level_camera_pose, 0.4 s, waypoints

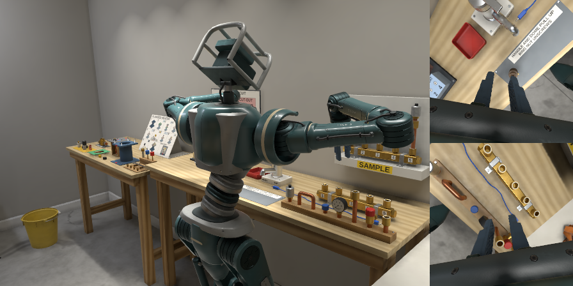R 458 350 1267, 16 97 17, 96 -19 22, 26. L 112 356 1657, 18 97 13, -36 19 -91, 26. Base. Camera 594, -1 22 98, 100 4 0
R615588567516597517596481522026 L528589664518597513464519409026 B500500500

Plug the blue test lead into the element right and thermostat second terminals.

R623579562523597494591481538026 L544581659497597523448519417026 B500499500
